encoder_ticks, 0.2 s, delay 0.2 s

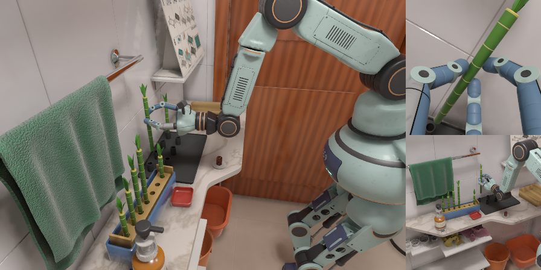R joints -7 50 110 5 -77 88, 673 59 214, 100 2 0, 2 -100 1, 21, tips 0 -15 147, 17 11 148, -17 11 147. Torso joints 286. Base. Camera 420 768 594, 10 -85 -51, -99 -12 1
1973,2615,3303,2110,1169,3045,21,0,-15,147,17,11,148,-17,11,147,286,0,0,2048

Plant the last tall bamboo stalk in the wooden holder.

1938,2572,3460,2106,1051,3047,6,0,-8,144,16,7,147,-16,8,146,286,0,0,2048
